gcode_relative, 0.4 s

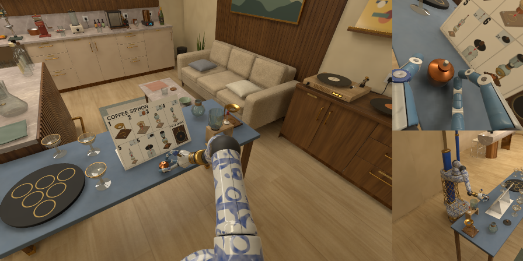R 720 -27 859, 61 68 -41, 74 -67 -1, 49, tips 0 -78 146, 8 5 147, -8 5 147. Base. Camera 19 116 1622, 71 -32 -62, -41 -91 0

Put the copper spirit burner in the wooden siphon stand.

G91 G1 X0.6 Y4.1 Z-7.8 A0.0 B0.0 C-0.4 S48.5
